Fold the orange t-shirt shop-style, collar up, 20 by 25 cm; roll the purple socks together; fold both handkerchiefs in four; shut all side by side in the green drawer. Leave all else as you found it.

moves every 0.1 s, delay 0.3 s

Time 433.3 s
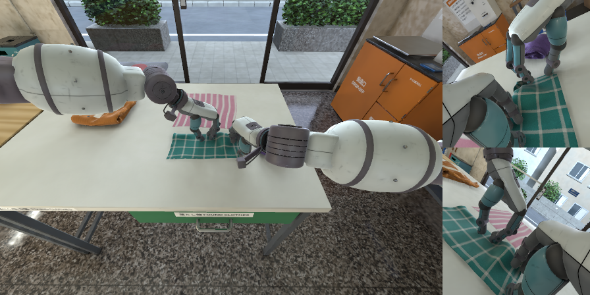C548 R512613352490595529468469590028t521535653i530583655m506584655e640566286 L482613367500600501409500458014t521459653i530425654m506425655e365528302 E500548

hold
R501501500t500491501i500502500m500502500 Lt500502500i500497501m500499500
R501496500e502495501 L500500500t500506500i500493501m500495500
R500490500500499500500t500491501e502491502 L500497500500501500500t500511499i500488500m500492500
R499484499500497500500t500498501e503488501 L500494500t500513499i500486500m500491500
R498482498499494499500t500504500 L500491500500502500500t500507500i500492500
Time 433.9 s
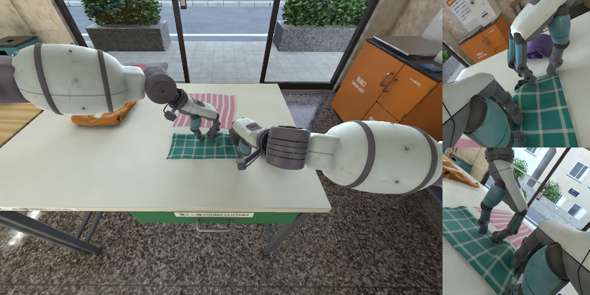C548 R512613351490595529468469590031t521532653i530584655m506584655e640566286 L482613367500600500409500458014t521459654i530424655m506425655e365528302 E500548

R496486496497490498500t500506499 L500490500500503500500t500501500i500500499
R495491495496486497500 L500490501500504500500i500504500
R494495495496485496500 L500493502500505499500t500498500
R494496495496485497500 L500496502500506499500
